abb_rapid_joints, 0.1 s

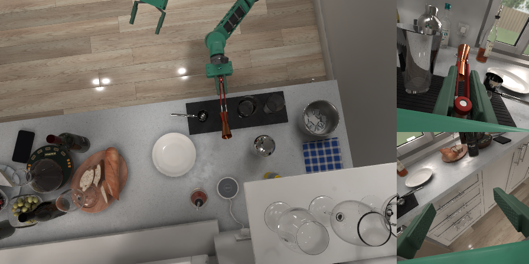R joints -7 -31 71 104 135 96 -20, 514 -240 1105, 89 -16 -42, -18 -98 0, 104. L joints -21 -6 69 43 -59 -50 -101, 709 137 1028, 94 34 0, 34 -94 0, 20. Torso joints 178. Base. Camera 1028 104 2282, -11 -3 -99, -22 98 0
T_ROB_R: MoveAbsJ [-6.6,-30.8,71.2,104.1,135.3,96.5,-19.6], vmax, fine, tool0;
T_ROB_R: g_MoveTo 104.0;
T_ROB_L: MoveAbsJ [-20.7,-6.3,69.2,43.4,-58.7,-50.3,-100.8], vmax, fine, tool0;
T_ROB_L: g_MoveTo 19.9;
Set_torso [177.7];
Set_base [0.0,0.0,0.0];

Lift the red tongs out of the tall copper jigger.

T_ROB_L: MoveAbsJ [-19.1,-1.6,64.6,40.2,-61.8,-47.6,-98.0], vmax, fine, tool0;
T_ROB_L: g_MoveTo 9.9;
